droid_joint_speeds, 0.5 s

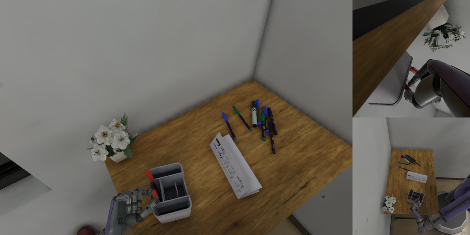R joints 15 62 79 -106 -108 17, 409 -306 109, -84 -41 36, 48 -87 14, 0, tips 14 36 122, 16 62 122, 6 34 79, -8 30 72, -17 31 64. Torso joints 559. Camera 259 -147 638, 22 -63 -75, -97 -24 -8

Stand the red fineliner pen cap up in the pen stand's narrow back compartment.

[0.00, 0.00, 0.000, 0.00, 0.00, 0.00, 0.86, 0.002, -0.017, 0.000, -0.001, 0.013, 0.001, 0.000, 0.004, 0.012, -0.001, 0.003, 0.012, -0.002, 0.000, 0.004, 0.000]
